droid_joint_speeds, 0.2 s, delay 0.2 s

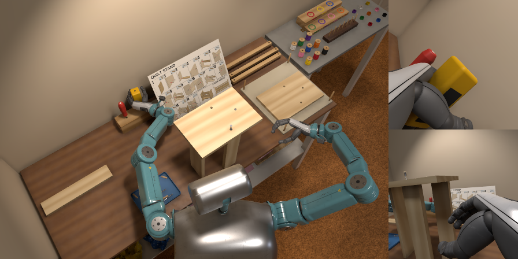R joints 16 125 -12 105 -155 -61 -51, 461 -280 1069, -21 80 -55, 84 44 32, 38, tips 15 20 124, 21 73 125, 4 73 125. L joints 112 16 -122 49 -158 83 19, 823 353 987, 96 29 0, 29 -96 -1, 39, tips 15 -8 124, 21 -63 125, 4 -61 125. Torso joints 146. Base. Camera -258 111 2397, 51 -2 -86, -8 -100 -2

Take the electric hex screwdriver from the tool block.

[0.00, 0.00, 0.00, 0.00, 0.00, 0.00, 0.00, 0.60, 0.000, 0.000, 0.000, 0.000, 0.000, 0.000, 0.000, 0.000, 0.000, 0.00, 0.00, 0.00, 0.00, 0.00, 0.00, 0.00, 0.66, 0.000, 0.000, 0.000, 0.000, 0.012, 0.000, 0.000, 0.015, 0.000, 0.000, 0.000, 0.000, 0.00]
